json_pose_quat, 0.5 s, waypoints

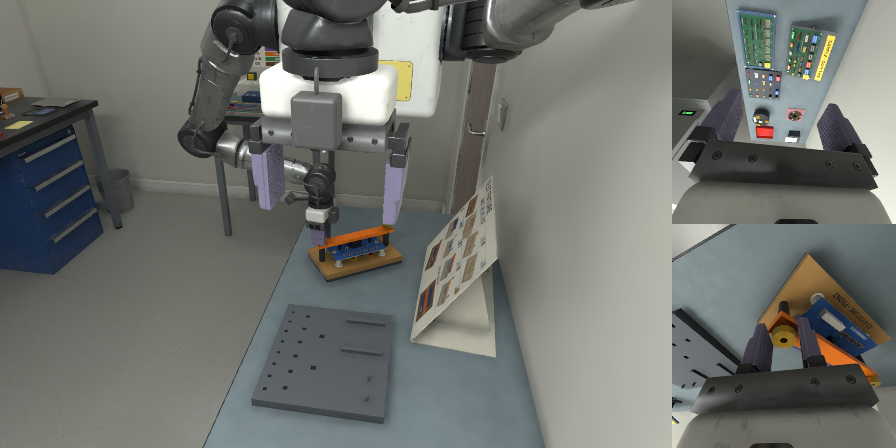R -109 -128 107, 0 0 -100, -100 9 0, 34. L 609 89 606, 0 0 -100, 0 100 0, 94. Base. Camera 948 179 779, -84 -21 -50, -24 97 0
{"right": {"position": [-0.109, -0.128, 0.107], "rotation": [0.003, -0.676, 0.737, 0.000], "gripper": 0.034}, "left": {"position": [0.609, 0.089, 0.606], "rotation": [0.000, -0.001, 1.000, 0.000], "gripper": 0.094}, "base": [0.000, 0.000, 0.000]}

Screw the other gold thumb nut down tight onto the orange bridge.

{"right": {"position": [-0.109, -0.127, 0.107], "rotation": [0.001, -0.974, 0.226, 0.001]}}
